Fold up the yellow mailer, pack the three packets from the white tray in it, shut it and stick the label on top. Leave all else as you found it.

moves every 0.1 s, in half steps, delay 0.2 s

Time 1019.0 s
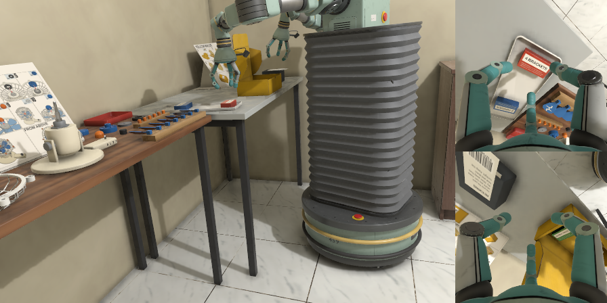C517 R566528751476594524473517405075t500454647i539523647m461523646e638492771 L497545620500600500568500427070t500543646i537478647m462478646e523479555

L502572501
L502558501
L504544501t500496501i496502500m503502501
L504530501t500489501i489506500m510506501
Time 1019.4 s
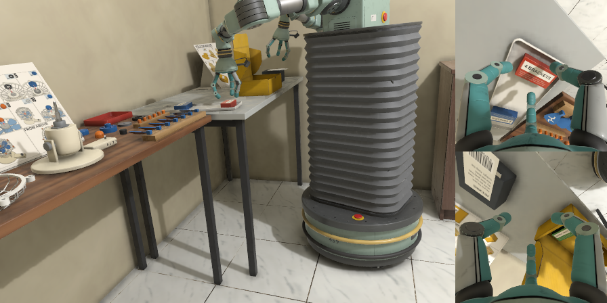C517 R566528751476594524473517405075t500454647i539523647m461523646e637492771 L497558621500600500569500428070t500543646i537478647m462478646e523482557

L504520500t500488500i489506499m510506500
L503512499t500489500i490506500m511506500
Lt500496499i496503499m504502499
Lt500493497i491505496m510506496
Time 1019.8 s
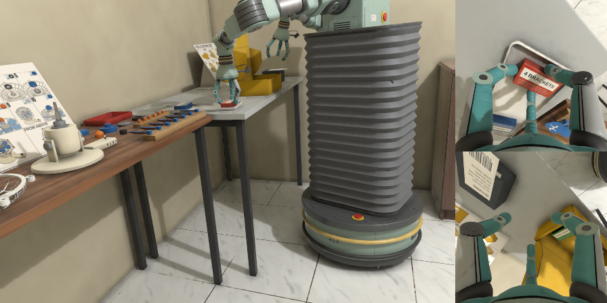C517 R566528751476594524473517405075t500454647i539523647m461523646e638492771 L497562621500600500569500427050t500532647i528484647m470483647e522484557

Lt500488495i485509493m516510493
Lt500487495m516511493
Lt500488496m515510494
hold
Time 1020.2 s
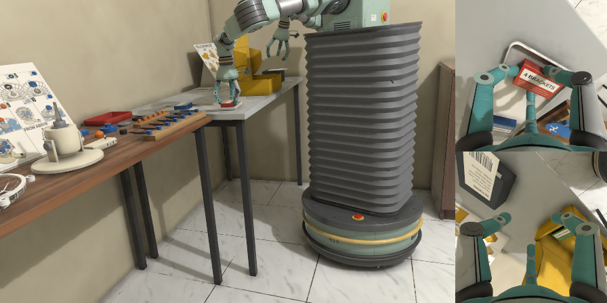C517 R566528751476594524473517405075t500454647i539523647m461523646e637492771 L497562621500600500569500427047t500531646i526485646m472483646e522484558

hold
Lm515511494
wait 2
L503484499
L503468499
L502436501
L502410501
L502386501
L503382499
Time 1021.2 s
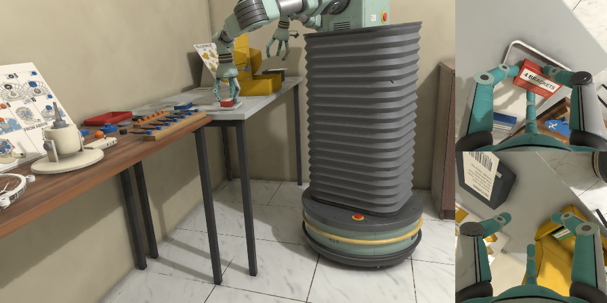C517 R566528750476594524473517405075t500454647i539523647m461523646e637492771 L497557621500600500569500428047t500531646i526485646m472483646e523482556

L503412499
L503450499
hold
Li486507495m514512494
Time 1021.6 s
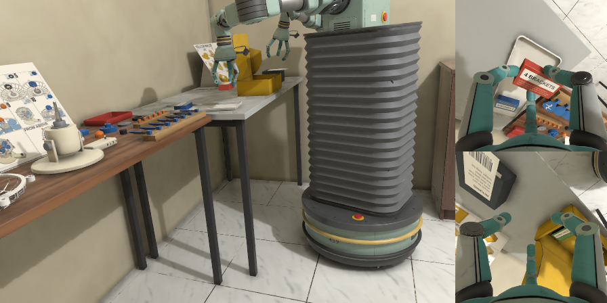C517 R566528751476594524473517405075t500454647i539523647m461523646e638492771 L497540620500600500569500428047t500531646i526485646m472483646e523478555

hold
hold
L541496539500526500500
L580496577500550500500
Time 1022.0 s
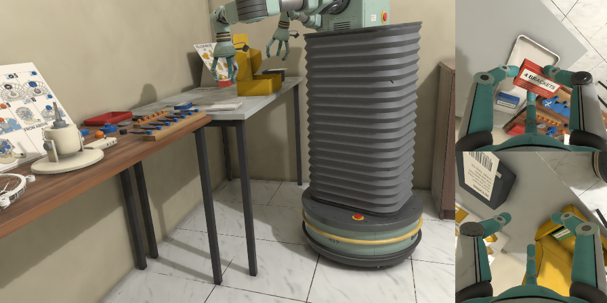C517 R566528751476594524473517405075t500454647i539523647m461523646e637492771 L497540621500600500569500427047t500531646i525485646m471484646e523478555

L614496612500572500500
L623496622500578500500
L625496622500580500500
L625496620500578500500
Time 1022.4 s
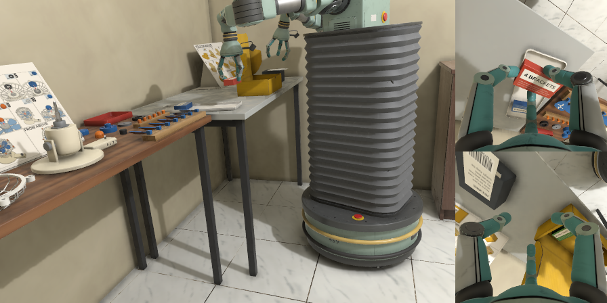C517 R566528751476594524473517405075t500454647i539523647m461523646e638492771 L509539633500600500547500412047t500531646i525484646m471484646e517482565

L623496620500578500500
L623496622500578500500
L606498632500580500500
L588498645500580500500
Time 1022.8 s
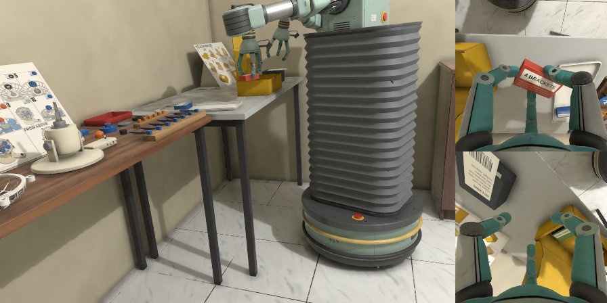C517 R566528751476594524473517405075t500454647i539523647m461523646e637492771 L528540653500600500504500400047t500531646i525484646m471484646e509488589

L569500655500580500500e507534691
L551500658500578500500i488508495e523536680
L509502651501578498500e533542645
L466506639501576498500e537546610
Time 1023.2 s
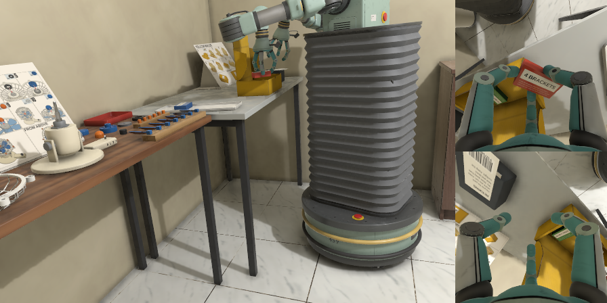C517 R566528751476594524473517405075t500454647i539523647m461523646e637492771 L542540676500600499460499408047t500531646i525484646m471484646e509493620

L437522604503566499500
L431544568502550501500
L447574531502530501500
L470594510e539598493
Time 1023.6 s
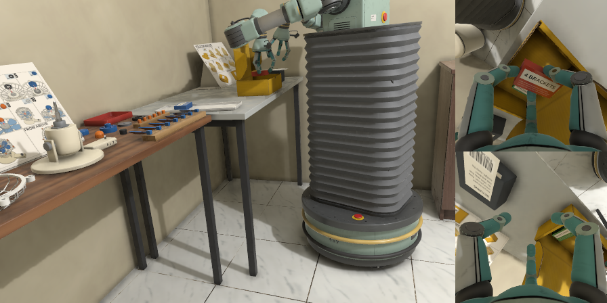C517 R566528751476594524473517405075t500454647i539523647m461523646e637492771 L538542698501600499427500432047t500531646i525485646m471484646e514501635

L488592498
L498576495
L498554495
L500540496
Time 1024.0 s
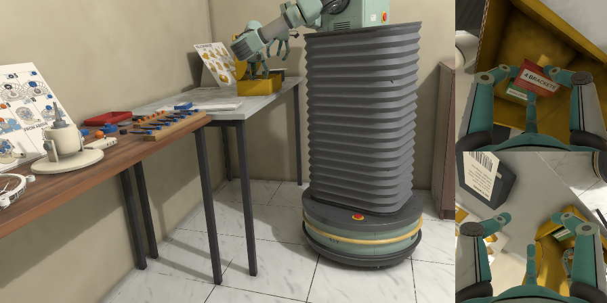C517 R566528751476594524473517405075t500454647i539523647m461523646e637492771 L533556701501600499420500440047t500531646i525485646m471484646e520514634

L501526496
hold
hold
hold
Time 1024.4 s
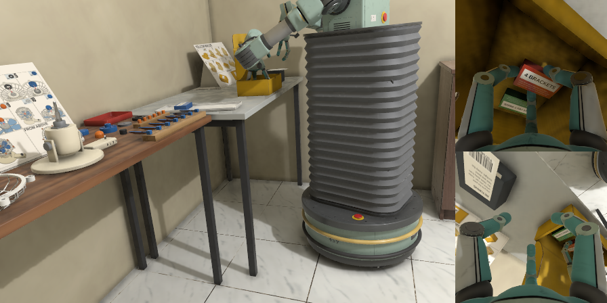C517 R566528751476594524473517405075t500454647i539523647m461523646e637492771 L533563701500600500421500439047t500531646i525485646m471484646e522518633

L501502498500500500500
hold
Lt500494498i494504498m508505498
Lt500499500i499500500m500500501
Lt500501500i501499500m499499500
Lt500502500i502499500m498499500
L501502498t500504500i503498500m497499500
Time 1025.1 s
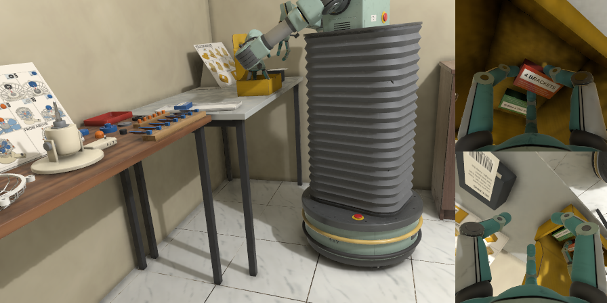C517 R566528751476594524473517405075t500454647i539523647m461523646e637492771 L533563701500600500420500439049t500533646i526484646m470483647e522519633

L501500498t500508500i508496500m493497500
Lm494497500
Li506497501m497498500
hold
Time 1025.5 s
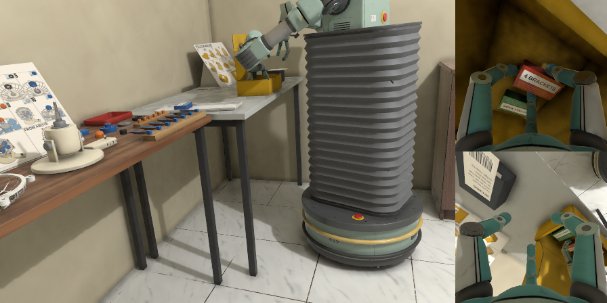C517 R566528751476594524473517405075t500454647i539523647m461523646e637492771 L533563701500600500420500439061t500539646i532481646m466481646e522519633

Lm500499500
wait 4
L501490498
L501476498
L501454498
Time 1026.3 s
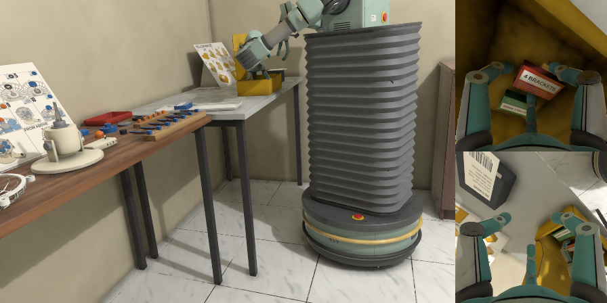C517 R566528751476594524473517405075t500454647i539523647m461523646e637492771 L533563701500600500421500439067t500541646i536479647m464479646e522519633

L503432499
L503408499e470430516
L500390500e468416518
L503398499
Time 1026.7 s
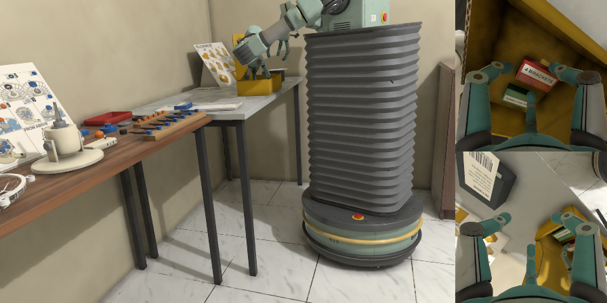C517 R566528751476594524473517405075t500454647i539523647m461523646e637492771 L533554701500600500421500439067t500541646i536479647m464479646e518511634

L501432498
hold
hold
hold
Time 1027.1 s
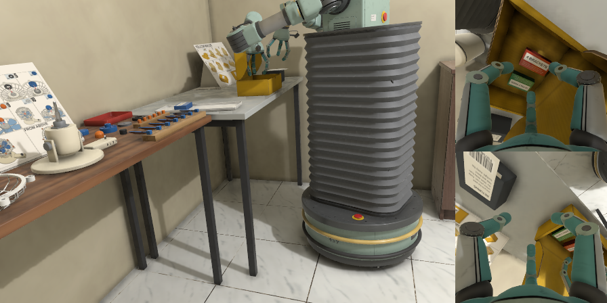C517 R566528751476594524473517405075t500454647i539523647m461523646e638492771 L533542701500600500420500439067t500541646i536479647m464479646e514501635

hold
L503496499
L508496495500498500500t500504500i504498500m496498500
L543492467500480500500t500506500i505497500m495497500
L576490435500462500500
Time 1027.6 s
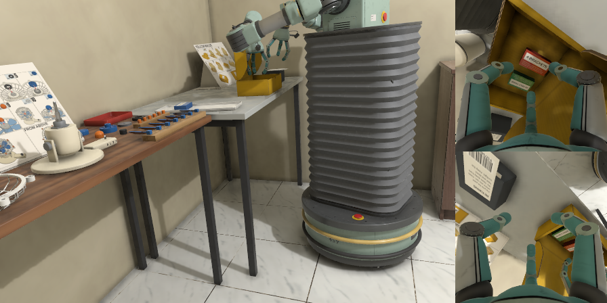C517 R566528751476594524473517405075t500454647i539523647m461523646e637492771 L533542701500600500421500439067t500542646i536479647m464479646e514500635

L575488392500446500500e474470434
L550488363500440500500e468468398
L504490343500438500500e472474361
L467494340498438499500e479474336
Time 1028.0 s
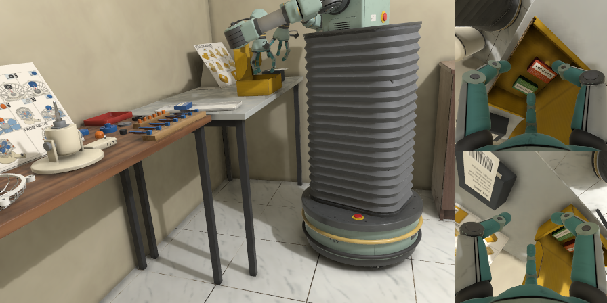C517 R566528751476594524473517405075t500454647i539523647m461523646e638492771 L542540690499600500434500424078t500547646i540476647m459477646e510496627

L431498356499438497500e493482326
L402500381499438497500e506484338
L373502411498438499500e514488362
L352504433498438499500
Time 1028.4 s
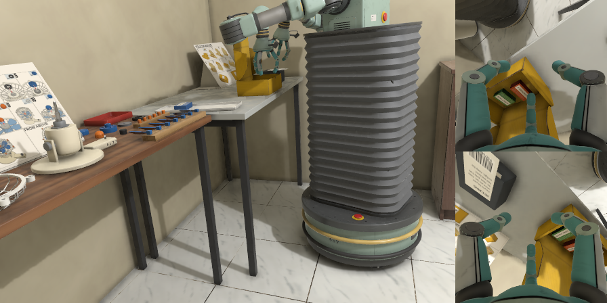C517 R566528751476594524473517405075t500454647i539523647m461523646e637492771 L537540666500600501464500407078t500547646i541476647m459477646e508492599

L340506448500438500500
L336508453499438502500
L335508454499438502500
L336508453499438502500
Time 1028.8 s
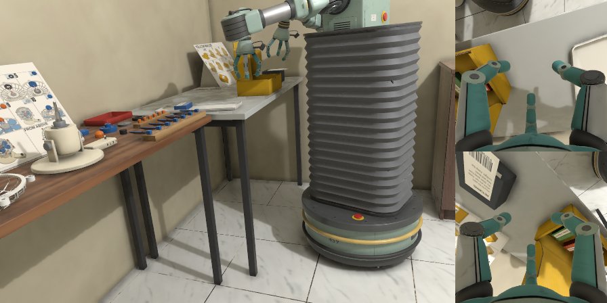C517 R566528751476594524473517405075t500454647i539523647m461523646e638492771 L513541655501600500499500400078t500547646i541476647m459476646e511490583

L336506453499438502500
L336506453499440502500
L337506455499440502500
L338506458501440503500
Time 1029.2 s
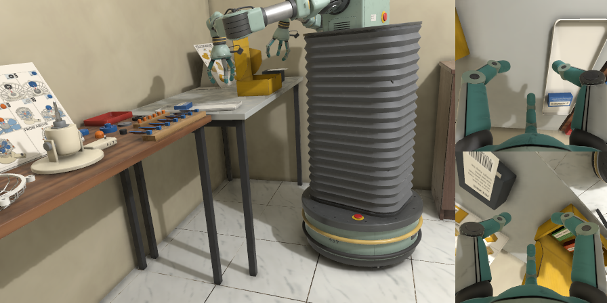C517 R566528751476594524473517405075t500454647i539523647m461523646e637492771 L485543647501600500534499406078t500547646i541476647m459476646e511489582

L352506461500444504500
L366504464499448504500
L391502471499458504500
L430500482499472502500
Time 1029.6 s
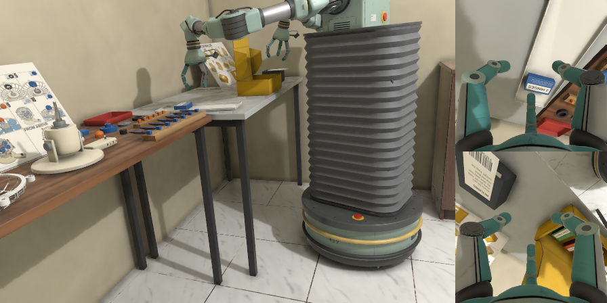C517 R566528751476594524473517405075t500454647i539523647m461523646e638492771 L459544639501600500563500422078t500547646i540476647m459476646e509489591

hold
hold
hold
hold
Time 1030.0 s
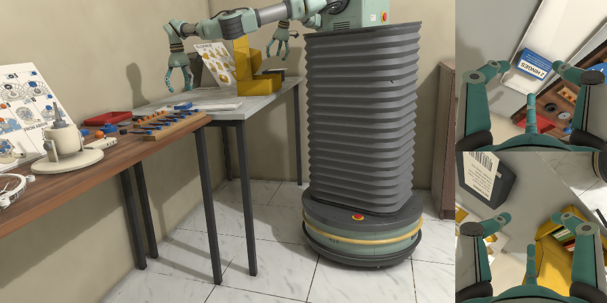C517 R566528751476594524473517405075t500454647i539523647m461523646e638492771 L447545636501600500574499433078t500547646i540476647m459476646e507488599

L504496501
hold
L504504501
L504532501
L504560500499502502500
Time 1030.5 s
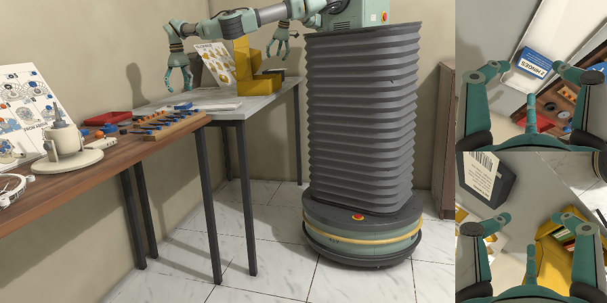C517 R566528751476594524473517405075t500454647i539523647m461523646e638492771 L447545636500600500574500433078t500547646i540476647m459476646e507488599

L504574500
L504570500
L504556501
L504540500
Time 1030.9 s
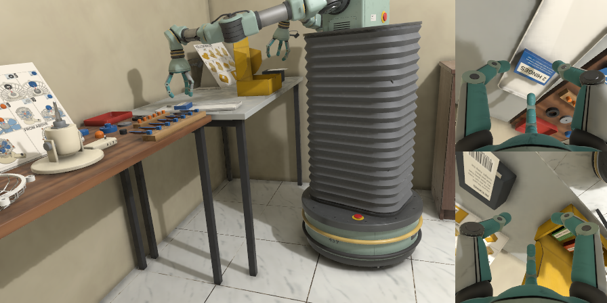C517 R566528751476594524473517405075t500454647i539523647m461523646e638492771 L447555636500600500574500432078t500547646i540476647m459476646e508493601

L504522500
hold
L504500500
Lt500494500i495503500m505503500
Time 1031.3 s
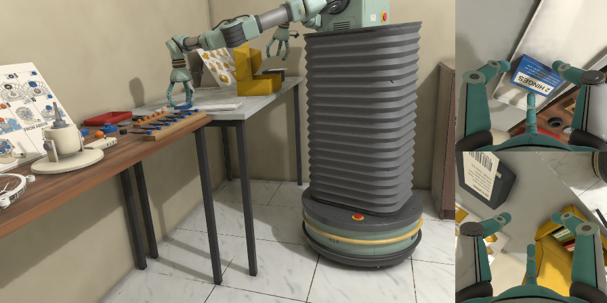C517 R566528751476594524473517405075t500454647i539523647m461523646e638492771 L447562636500600500574500432078t500547646i540476647m459476646e509496602

Lt500488500i490506500m510506500
Lt500488500i490506500m510506500
Lt500490500i502499500m510506500
Lt500498499i497502499m504503499
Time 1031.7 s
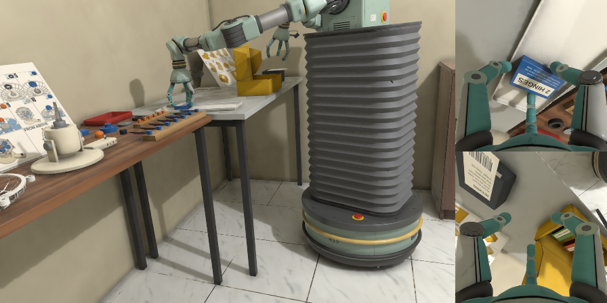C517 R566528751476594524473517405075t500454647i539523647m461523646e638492771 L447562636500600500574500432064t500539646i535479647m465480647e509496602

Lt500494498i490506497m510508497
Lt500489496i483510494m515511494
Li487508496
Lt500484496i487507496m516513494
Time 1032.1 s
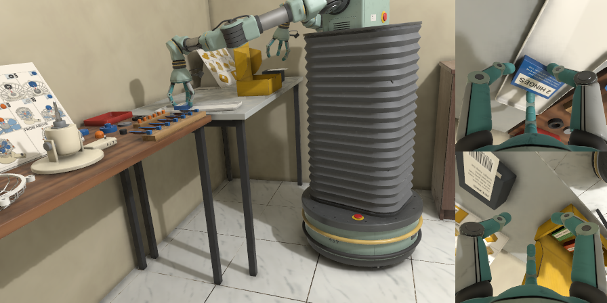C517 R566528751476594524473517405075t500454647i539523647m461523646e638492771 L447562636500600500574500432057t500538646i529483646m468480647e509496602

hold
Lm515514494
Lt500485496i488507496
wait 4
Lm515515494
hold
hold
Lm515516494
